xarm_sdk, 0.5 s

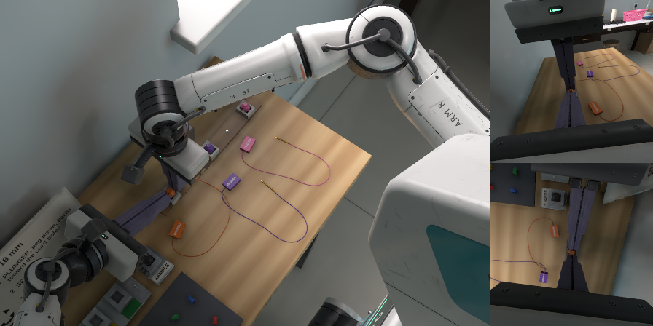R 533 -63 35, 1 0 -100, 100 1 1, 2. L 533 -19 28, 3 -87 -50, -100 -4 0, 2. Base. Camera 220 162 907, 25 -35 -90, -78 -63 2
right.set_servo_cartesian([533.4, -63.3, 34.6, 179.7, -0.1, 90.5])
right.set_gripper_position(10)
left.set_servo_cartesian([532.8, -18.9, 27.6, 179.9, -60.0, -87.8])
left.set_gripper_position(10)
base.move(0.0, 0.0, 0.0)

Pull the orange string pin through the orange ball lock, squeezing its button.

right.set_servo_cartesian([533.5, -63.3, 34.6, 180.2, 0.0, 90.5])
right.set_gripper_position(103)
left.set_servo_cartesian([533.0, -18.8, 27.4, 180.0, -60.0, -87.8])
left.set_gripper_position(0)
base.move(-0.2, 0.0, 0.0)
